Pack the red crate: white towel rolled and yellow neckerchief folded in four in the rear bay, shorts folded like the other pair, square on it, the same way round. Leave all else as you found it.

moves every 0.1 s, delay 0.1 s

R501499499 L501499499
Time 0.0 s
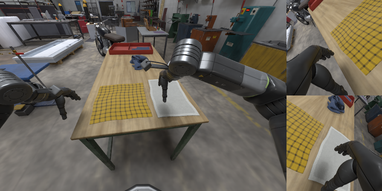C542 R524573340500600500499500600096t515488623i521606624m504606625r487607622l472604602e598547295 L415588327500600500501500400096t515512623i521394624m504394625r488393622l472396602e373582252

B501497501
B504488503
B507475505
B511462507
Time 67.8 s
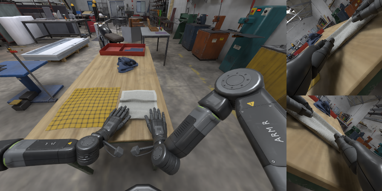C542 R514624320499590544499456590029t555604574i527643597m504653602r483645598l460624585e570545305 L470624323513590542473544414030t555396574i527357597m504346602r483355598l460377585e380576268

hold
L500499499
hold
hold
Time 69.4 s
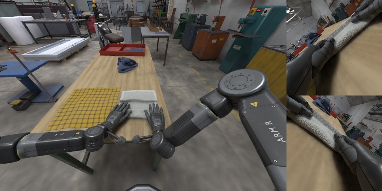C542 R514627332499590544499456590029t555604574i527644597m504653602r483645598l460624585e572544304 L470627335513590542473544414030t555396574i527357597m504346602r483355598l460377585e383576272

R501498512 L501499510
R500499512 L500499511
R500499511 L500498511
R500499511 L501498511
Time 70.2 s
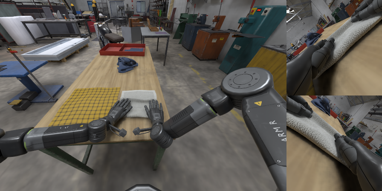C542 R514627340499590544499456590029t555604574i527644597m504653602r483645598l460624585e573543304 L470627342513590542473544414030t555396574i527357597m504346602r483355598l460377585e385575274

hold
R500490499498498500500 L501490499498499501500
R500480500496497500500 L501480499496498501500
R501473500495496500500 L502473498495498501500e501481507
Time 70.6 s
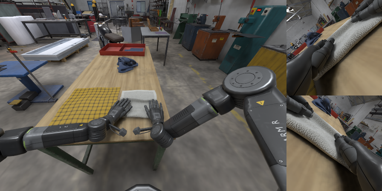C542 R514626340498590543498456590029t555604574i527644597m504653602r483645598l460624585e574542303 L470626342513590541473543414030t555396574i527357597m504346602r483355598l460377585e385575274

R501476499494496500500 L501475497495498502500e502479508
R500479499492495500500e517483490 L501478497492498502500
R499481498489494500500e522488489 L502481496488498501500
R499482497486494501500e522487488 L502483495486498501500
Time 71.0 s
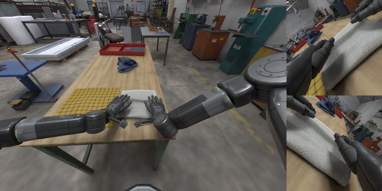C542 R514616339496594534492466594029t555604574i527644597m504653602r483645598l460624585e580532300 L470615341509594532476533409030t555396574i527357597m504346602r483355598l460377585e385566277

R498481497486494501500e520487488 L502482495486499501500e502486504
R498483496486493501500e517491489 L502483494486499501500e505480506
R498484496486493501500e512490490 L502484494486499501500
R498484497486493501500 L502482495487498501500
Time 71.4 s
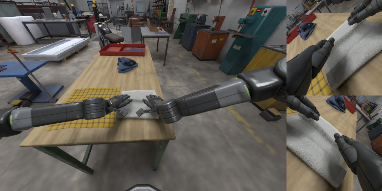C542 R513610338493599514483485597029t555604574i527644597m504653602r483645598l460624585e588528295 L471610338508599513477514404030t555396574i527357597m504346602r483355598l460377585e387560280

R497484498488494501500 L502484495487499501500
R498489498492496501500 L501490496491499500500
L501495498
hold
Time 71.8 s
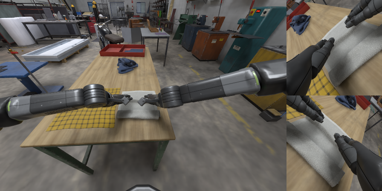C542 R512606337491600499476499597029t555604574i527644597m504653602r483645598l460624585e590523292 L471605337508600498479500402030t555396574i527357597m504346602r483355598l460377585e389553283

hold
Lt503501501i500501502
Lt519519512i498509510m500507506r500502501
Lt521547530i496520518m500517514r501510509l502503504
Lt498575544i495527521m500532519r503524518l505507508
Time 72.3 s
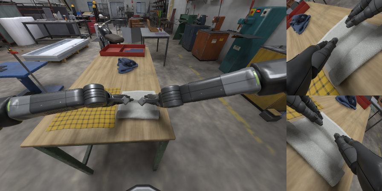C542 R512606337491600499476499597029t555604574i527644597m504653602r483645598l460624585e590523292 L471605337508600498479500402035t568407581i525363604m504351607r483357600l460377585e389553283

Lt455588538i497525516m500537515r504528518l509513513
Lt442568519i498518509m500527508r503519511l509515513
Lt461540502m500513502r502515506l506510508
Lt485517497
